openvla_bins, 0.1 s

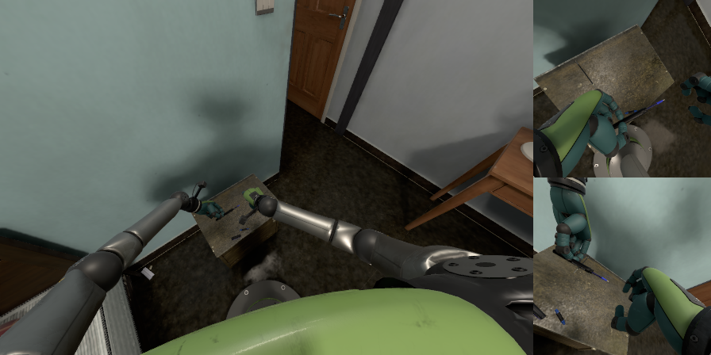R -77 124 841, -7 45 89, -58 -74 34, 15, tips 17 26 106, 17 68 108, 7 44 74, -10 40 66, -22 40 59. L -199 184 841, 74 64 21, 12 18 -98, 0, tips 17 -36 106, 19 -56 107, 6 -45 62, -10 -43 56, -22 -42 51. Camera 949, 0 -59 -81

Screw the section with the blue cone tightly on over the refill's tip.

126 145 137 124 130 129 41 128 128 128 128 128 128 128 128 128 128 128 128 128 128 128 129 118 113 131 144 125 1 128 128 128 128 128 128 128 128 128 128 128 128 128 128 128
